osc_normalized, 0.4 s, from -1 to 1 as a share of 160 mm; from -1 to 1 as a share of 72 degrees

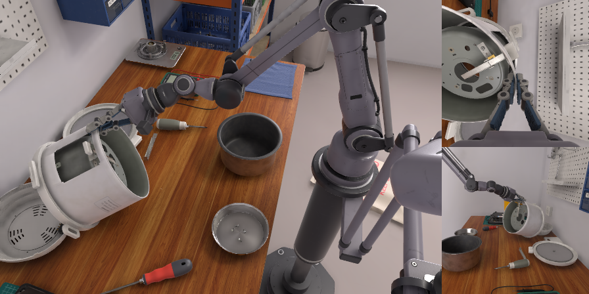R 601 157 279, 81 47 -35, 39 2 92, 3. Camera 162 634 868, 18 -64 -75, -96 -27 0

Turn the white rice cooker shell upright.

[-0.004, -0.001, 0.008, 0.000, 0.000, 0.000, 1.00]
